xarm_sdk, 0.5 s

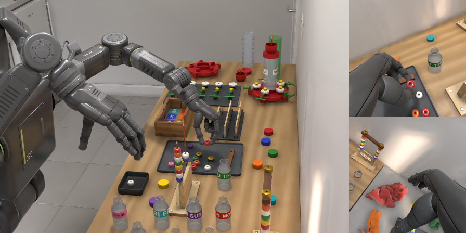R 436 -302 433, 0 0 -100, 100 0 0, 96, tips 15 -12 123, 21 106 124, 4 106 125, -13 107 122, -28 104 102. L 534 286 113, 0 -34 -94, -100 0 0, 6, tips 15 -33 124, 16 -64 125, 7 -44 66, -10 -40 59, -21 -40 54. Base. Camera 745 -1080 914, -20 87 -46, 98 20 -5
right.set_servo_cartesian([436.4, -301.8, 432.7, -180.0, 0.1, 90.0])
right.set_gripper_position(850)
right.move_thumb(15.0, -12.0, 123.1)
right.move_index(21.1, 105.6, 124.2)
right.move_middle(4.0, 106.3, 125.3)
right.move_ring(-12.5, 106.7, 121.6)
right.move_little(-28.1, 104.4, 102.2)
left.set_servo_cartesian([534.0, 285.6, 112.6, 179.9, -19.9, -90.1])
left.set_gripper_position(52)
left.move_thumb(15.5, -33.0, 124.2)
left.move_index(16.0, -63.6, 125.0)
left.move_middle(6.5, -44.2, 66.2)
left.move_ring(-9.6, -40.0, 58.6)
left.move_little(-21.3, -40.1, 53.6)
base.move(0.0, 0.0, 0.0)

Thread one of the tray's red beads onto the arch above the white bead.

right.set_servo_cartesian([436.5, -301.8, 432.2, -179.9, 0.1, 90.0])
left.set_servo_cartesian([503.4, 225.9, 210.5, 179.7, -19.9, -90.1])
left.set_gripper_position(0)
left.move_thumb(16.3, -42.7, 121.6)
left.move_index(17.2, -53.9, 122.3)
left.move_middle(6.6, -45.2, 62.7)
left.move_ring(-10.6, -41.7, 56.7)
left.move_little(-21.5, -41.9, 50.5)
